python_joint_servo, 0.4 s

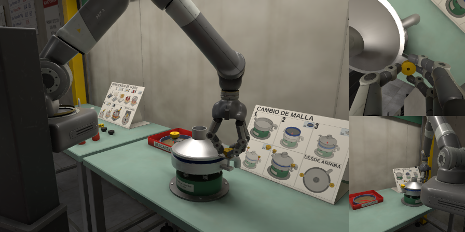R joints 51 37 -10 103 -3 48 6, 344 -471 193, 1 0 -100, 9 -100 0, 31, tips 0 -24 174, 30 11 174, 0 30 178, -30 11 174. Torso joints 866. Base. Camera -536 -652 542, 89 38 -25, 39 -92 -2
arm.servo_j([0.891, 0.644, -0.178, 1.789, -0.049, 0.839, 0.099])
arm.gripper.move(0.031)
arm.move_thumb(0.000, -0.024, 0.174)
arm.move_index(0.030, 0.011, 0.174)
arm.move_middle(0.000, 0.030, 0.178)
arm.move_ring(-0.030, 0.011, 0.174)
torso.move(0.866)
base.move(0.000, 0.000, 0.000)

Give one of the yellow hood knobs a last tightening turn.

arm.servo_j([0.766, 0.672, -0.349, 1.778, 0.098, 0.872, 0.614])
arm.gripper.move(0.016)
arm.move_thumb(0.000, 0.000, 0.164)
arm.move_middle(0.000, 0.006, 0.171)
arm.move_ring(-0.030, 0.010, 0.174)
